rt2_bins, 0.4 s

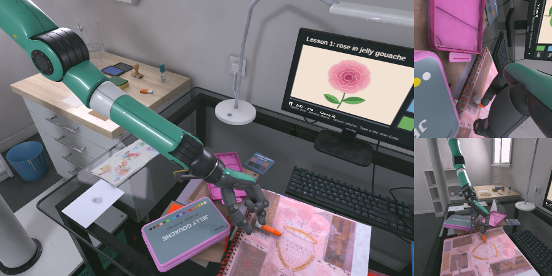R 196 -834 792, -37 -69 -62, 93 -34 -17, 17, tips 21 31 153, 23 84 154, 8 54 93. Camera -232 -931 1411, 67 39 -63, 52 -85 2

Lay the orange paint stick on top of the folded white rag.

0 128 138 128 128 128 128 217 128 128 128 128 129 129 128 128 128
